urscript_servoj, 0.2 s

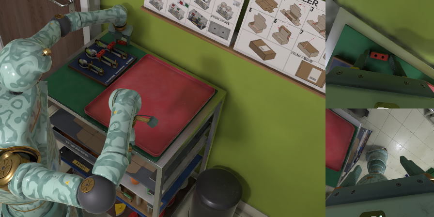R joints 132 38 -99 116 -96 110 -140, 387 -141 1151, 0 0 -100, 0 -100 0, 110. L joints 60 69 -55 53 93 -87 73, 467 691 886, 9 23 -97, 90 -44 -2, 58. Torso joints 321. Base. Camera 300 -908 2225, 17 64 -75, 98 -17 7
servoj([2.3003, 0.6717, -1.7272, 2.0174, -1.6780, 1.9185, -2.4516]) # right
rq_move(0) # right
servoj([1.0540, 1.1975, -0.9558, 0.9283, 1.6317, -1.5138, 1.2751]) # left
rq_move(120) # left
set_torso([0.321])
set_base([0.000, 0.000, 0.0000])

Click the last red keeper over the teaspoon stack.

servoj([1.0541, 1.1958, -0.9557, 0.9241, 1.6314, -1.5131, 1.2731]) # left
rq_move(173) # left
